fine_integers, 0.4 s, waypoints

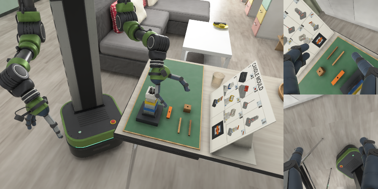R 600 -289 860, 13 -1 -99, -75 -66 -9, 126, tips 0 -75 146, 12 74 147, -12 74 147. L 711 243 954, 69 36 -62, 1 -87 -49, 98, tips 0 58 145, 12 -57 147, -12 -57 147. Base. Camera 1228 -200 1518, -67 36 -65, 43 90 6
59967,-28878,85979,-28163,12755,-1897,12610,0,-7485,14559,1152,7363,14674,-1151,7363,14674,71068,24268,95369,-24536,2468,-9951,9821,0,5833,14547,1151,-5700,14661,-1152,-5695,14670,0,0,0

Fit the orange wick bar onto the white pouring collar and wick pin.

59972,-28901,85960,-28161,12754,-1910,12610,0,-7483,14560,1152,7360,14675,-1151,7360,14675,69234,25376,92211,-26795,-1607,-8091,10001,0,5896,14545,1151,-5713,14653,-1151,-5793,14670,1,-3,0
